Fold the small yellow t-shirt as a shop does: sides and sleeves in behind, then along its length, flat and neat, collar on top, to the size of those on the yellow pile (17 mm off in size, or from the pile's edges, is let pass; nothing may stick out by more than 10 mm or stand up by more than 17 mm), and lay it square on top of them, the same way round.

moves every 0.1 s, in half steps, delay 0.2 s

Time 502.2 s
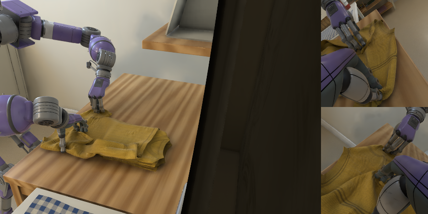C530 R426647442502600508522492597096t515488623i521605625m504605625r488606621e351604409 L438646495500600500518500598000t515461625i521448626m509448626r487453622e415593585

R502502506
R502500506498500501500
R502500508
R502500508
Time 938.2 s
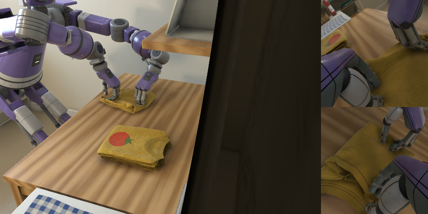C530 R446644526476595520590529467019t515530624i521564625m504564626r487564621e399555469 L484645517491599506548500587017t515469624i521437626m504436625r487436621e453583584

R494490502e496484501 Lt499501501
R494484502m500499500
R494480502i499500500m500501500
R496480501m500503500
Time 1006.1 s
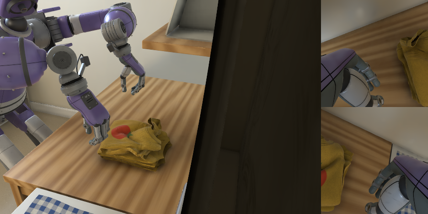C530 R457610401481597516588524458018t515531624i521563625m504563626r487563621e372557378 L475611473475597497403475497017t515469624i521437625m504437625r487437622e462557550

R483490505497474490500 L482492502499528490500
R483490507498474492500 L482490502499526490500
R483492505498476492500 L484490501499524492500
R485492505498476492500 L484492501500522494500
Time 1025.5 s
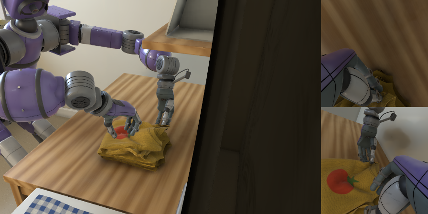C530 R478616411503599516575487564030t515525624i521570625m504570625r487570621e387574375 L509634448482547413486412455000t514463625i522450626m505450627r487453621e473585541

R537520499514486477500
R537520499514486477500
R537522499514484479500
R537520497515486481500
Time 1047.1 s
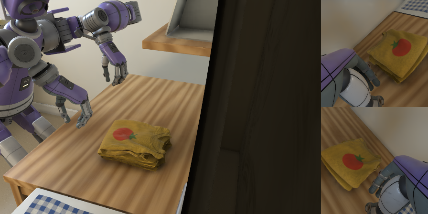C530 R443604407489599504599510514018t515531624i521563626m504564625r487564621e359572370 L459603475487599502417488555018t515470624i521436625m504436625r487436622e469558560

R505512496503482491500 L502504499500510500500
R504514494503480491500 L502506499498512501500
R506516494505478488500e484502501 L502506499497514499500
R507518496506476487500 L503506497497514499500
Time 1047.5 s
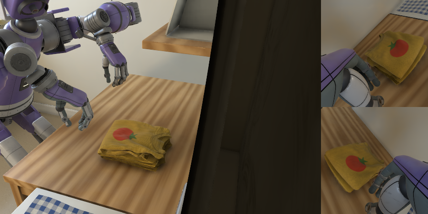C530 R444606406495600505596503526018t515531624i521563626m504564625r487564621e356574370 L460604475488599502421489560018t515470624i521436625m504436625r487436622e469560562

R506518494506472487500 L503506497497516499500
R506520494507472489500 L504508499497516499500
R508520493508472487500 L506508498498516501500
R511522494510468486500 L505508496498518501500e495502512
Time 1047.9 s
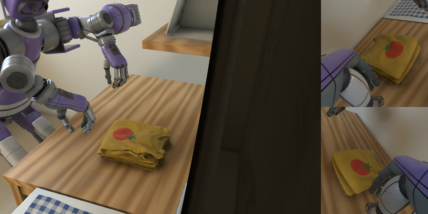C530 R446610405503600509589494545018t515531624i521563626m504564626r487564621e353575370 L460606474489599502428491569018t515470624i521436625m504436625r487436622e468562564

R510524493511468488500 L505508496497520499500e495504512
R510524493511468488500 L505508496497520499500
R513524494511468488500 L503508497498520501500
R513524494511468490500e530514501 L503508497498520501500
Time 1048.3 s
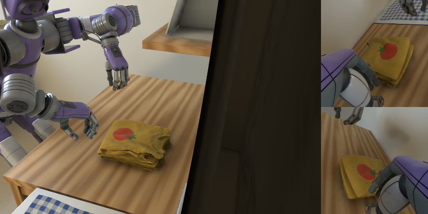C530 R448615404509598518576482563018t515531624i521563626m504564625r487564621e355579370 L461607474490599502439492579018t515470624i521436625m504436625r487436622e467564567

R513524494511468490500 L505510496497520499500
R513526494513468489500 L508510498497522499500
R513526496514470491500 L505510496496522501500
R513524496513472494500 L505510496496520501500
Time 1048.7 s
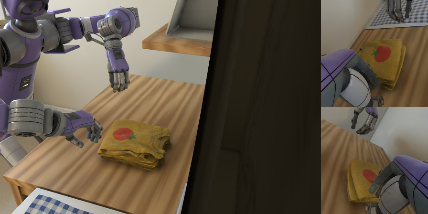C530 R451620403511595530557469577018t515531624i521563626m504564626r487564621e363584370 L462609473491600502452494587018t515470624i521436625m504436625r487436622e467566568

R514524498513472494500 L507510496498520501500
R512524498511474494500 L507510496498522501500
R512524498511476496500 L504510494496522501500
R512522498510478499500 L504510494496520501500
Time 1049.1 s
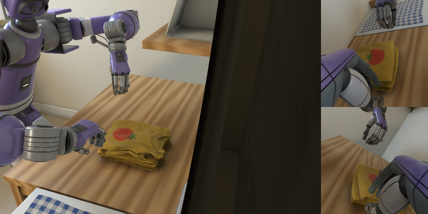C530 R454625403508591542537458583018t515531624i521563626m504564625r487564621e374589373 L464611472490600502466495594018t515470624i521436625m504436625r487436622e467569569

R510520499508480499500 L507508496498520501500
R508518499508482498500 L507508496498520501500
R509518501508484498500 L504510494498520501500
R507518502506488500500 L504508494498518501500
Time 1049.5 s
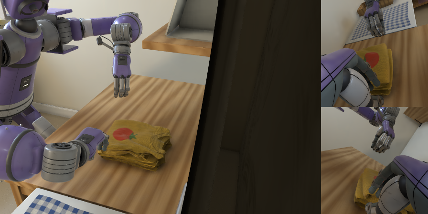C530 R456630403502587549523451584018t515531624i521563626m504564625r487564621e385594377 L465613471490599501482497598018t515470624i521436625m504436625r487436622e467571569

R505516503503492501500 L504508494498516501500
R503514503500496500500 L503508495498516501500
R504512505 L503508495498516501500
R502512506 L503508495498514501500
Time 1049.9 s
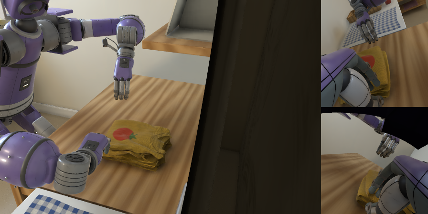C530 R457633403499585553516448584018t515531624i521563626m504564625r487564621e390596380 L466615470490599501495498600018t515470624i521436625m504436625r487436622e468573567

R502512508500500500500 L504508494498512501500e503500491
R504510511 L504506494498512501500
R504508511 L503506495500510500500
R501506510e499496498 L501506497500510500500
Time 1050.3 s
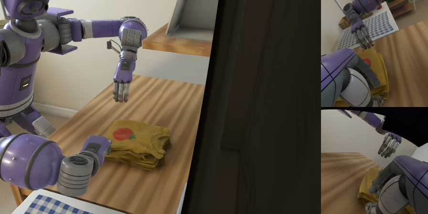C530 R458636405499585553515448584018t515531624i521563626m504564625r487564621e391597381 L467617468489599501506500600018t515470624i521436625m504436625r487436622e469574565

R501502508 L503504497500508500500
R502500508 L503504495500506500500
R502500508500502500500 L499504496
R501500508 L499504496500502500500
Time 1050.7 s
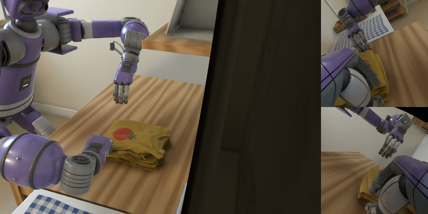C530 R458637407499585553515448584018t515531624i521563626m504564625r487564621e391597380 L467618468489599501513500599018t515470624i521436625m504436625r487436622e469575564

R501500508500502500500 L501504496500504500500
R501500508500504500500 L501504496
R501500508 L501504497500502500500
R502500508500504500500 L499504496500502500500
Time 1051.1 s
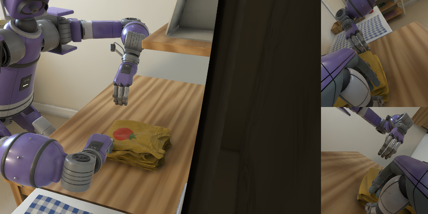C530 R459637409499585553517448584018t515531624i521563626m504564625r487564621e389597380 L467619467489599502515500599018t515470624i521436625m504436625r487436622e470576562

R502500506 L501504496500504500500
R499500504500502500500 L501504496
L501502496500502500500
R501500502500502500500 L501502496500502500500
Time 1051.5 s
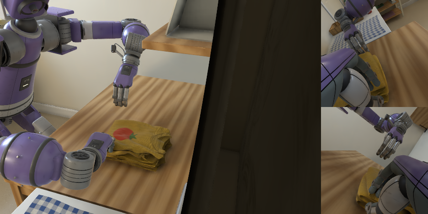C530 R459637410501585553519448583018t515531624i521563626m504564625r487564621e388597379 L467620466489599502517500598018t515470624i521436625m504436625r487436622e470576561

L501504496500502500500
L499504496500502500500
R499498498 L499502496500502500500
R498498494 L499502496500502500500
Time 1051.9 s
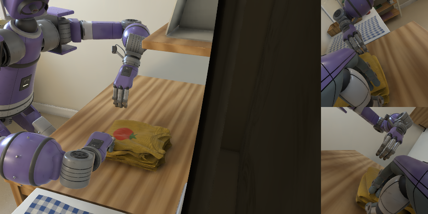C530 R459637411501585553520448583018t515531624i521563626m504564625r487564621e388597379 L467621465489599502519500598018t515470624i521436625m504436625r487436622e470577560

R497496490498500501500 L501502496500502500500
R496494489496500501500 L501504496500502500500
R497492490494500502500 L499504496500502500500
R498490494492500502500 L499502498500502500500
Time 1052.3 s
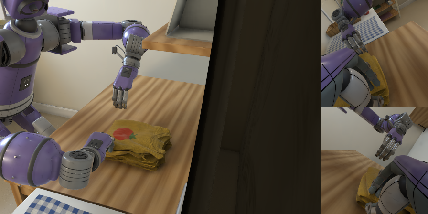C530 R459636409501585552520449584018t515531624i521563626m504564625r487564621e387596379 L467621464489599502520500598018t515470624i521436625m504436625r487436622e471577559

R497486499490500501500 L499502498
R499484503488500502500 L501502497
R499480504482500504500 L501502496500502500500
R500474506478500505500
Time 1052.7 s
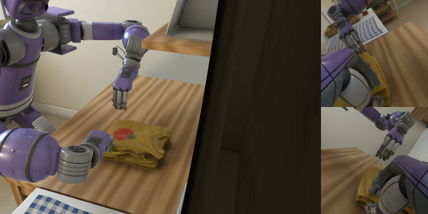C530 R458634408500589546520455587018t515531624i521563626m504564625r487564621e386594377 L467622463489599502521500598018t515470624i521436625m504436625r487436622e471578558

R499472509477500507500 L499502498
R501474508477500507500
R501474508478500505500e503468495
R501476508478500505500e501468496 L499500498
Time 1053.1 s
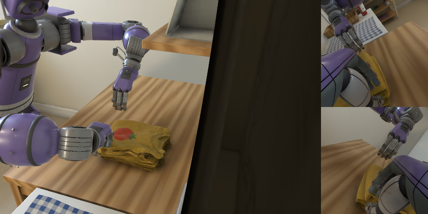C530 R458629409496595531522470593018t515531624i521563626m504564625r487564621e386588376 L467622463489599503522500597018t515470624i521436625m504436625r487436622e471578558

R500484506484500503500 L499500498500502500500
R499490504490500503500
R501494502496500501500
hold
